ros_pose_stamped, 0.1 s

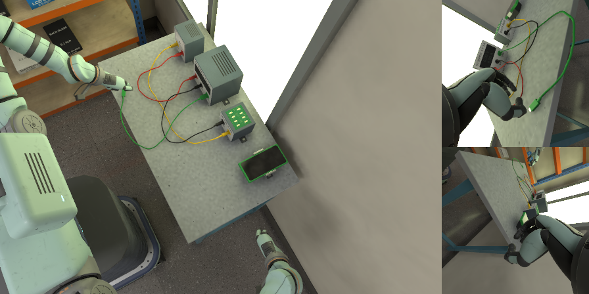R 562 -310 903, 38 3 -93, 0 100 4, 6, tips 15 26 90, 15 53 92, 5 36 62. L 378 382 856, 17 18 -97, -86 51 -6, 8, tips 14 -25 91, 14 -55 92, 5 -37 62. Base. Camera 325 -252 1971, 22 24 -94, 88 -48 9
right_pose: {position: {x: 0.5615, y: -0.3102, z: 0.9032}, orientation: {x: 0.003, y: 0.981, z: 0.018, w: 0.191}}
right_gripper: {position: 0.0060}
right_thumb: {thumb_x: 0.0146, thumb_y: 0.0260, thumb_z: 0.0903}
right_index: {index_x: 0.0147, index_y: 0.0528, index_z: 0.0918}
right_middle: {middle_x: 0.0049, middle_y: 0.0364, middle_z: 0.0623}
left_pose: {position: {x: 0.3782, y: 0.3816, z: 0.8563}, orientation: {x: -0.491, y: 0.862, z: 0.035, w: 0.119}}
left_gripper: {position: 0.0085}
left_thumb: {thumb_x: 0.0142, thumb_y: -0.0247, thumb_z: 0.0906}
left_index: {index_x: 0.0145, index_y: -0.0548, index_z: 0.0919}
left_middle: {middle_x: 0.0048, middle_y: -0.0368, middle_z: 0.0618}
base: {forward: 0.0000, left: 0.0000, turn_left: 0.000}

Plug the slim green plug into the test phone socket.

right_pose: {position: {x: 0.5610, y: -0.3128, z: 0.9025}, orientation: {x: 0.004, y: 0.981, z: 0.019, w: 0.191}}
right_thumb: {thumb_x: 0.0144, thumb_y: 0.0261, thumb_z: 0.0903}
right_index: {index_x: 0.0145, index_y: 0.0527, index_z: 0.0917}
right_middle: {middle_x: 0.0049, middle_y: 0.0365, middle_z: 0.0625}
left_pose: {position: {x: 0.3777, y: 0.3794, z: 0.8577}, orientation: {x: -0.491, y: 0.862, z: 0.036, w: 0.121}}
left_gripper: {position: 0.0082}
left_thumb: {thumb_x: 0.0142, thumb_y: -0.0245, thumb_z: 0.0906}
left_index: {index_x: 0.0142, index_y: -0.0548, index_z: 0.0918}
left_middle: {middle_x: 0.0047, middle_y: -0.0369, middle_z: 0.0615}
base: {forward: 0.0000, left: 0.0004, turn_left: 0.000}
